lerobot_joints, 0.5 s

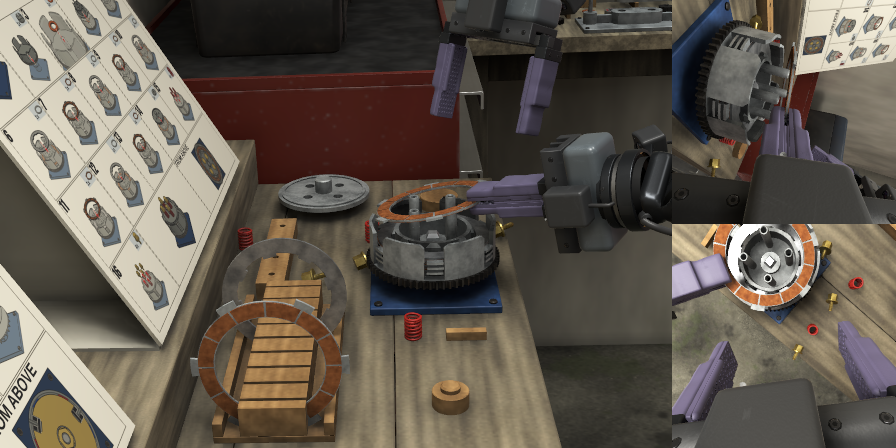R joints -13 -6 3 103 -45 -74 -10, 384 -128 151, 22 26 -94, 77 -64 0, 94. L joints -18 -10 -8 69 -22 18 64, 392 -25 103, 84 -49 -22, 19 -11 97, 2. Torso joints 786. Base. Camera 472 873 468, 6 -92 -40, -100 -5 -5
{"right_j1.pos": -12.8, "right_j2.pos": -6.1, "right_j3.pos": 3.4, "right_j4.pos": 103.4, "right_j5.pos": -44.8, "right_j6.pos": -74.1, "right_j7.pos": -10.4, "right_grip.pos": 100, "left_j1.pos": -18.3, "left_j2.pos": -10.5, "left_j3.pos": -8.2, "left_j4.pos": 68.6, "left_j5.pos": -22.4, "left_j6.pos": 17.8, "left_j7.pos": 63.9, "left_grip.pos": 2, "t1.pos": 785.5, "forward.pos": 0.0, "left.pos": 0.0, "turn_left.pos": 0.0}

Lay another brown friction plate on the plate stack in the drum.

{"right_j1.pos": -12.8, "right_j2.pos": -6.1, "right_j3.pos": 3.4, "right_j4.pos": 103.4, "right_j5.pos": -44.7, "right_j6.pos": -74.1, "right_j7.pos": -10.4, "right_grip.pos": 100, "left_j1.pos": -15.8, "left_j2.pos": -10.2, "left_j3.pos": -8.1, "left_j4.pos": 63.2, "left_j5.pos": -22.5, "left_j6.pos": 20.7, "left_j7.pos": 63.7, "left_grip.pos": 9, "t1.pos": 785.6, "forward.pos": 0.0, "left.pos": 0.0, "turn_left.pos": 0.0}
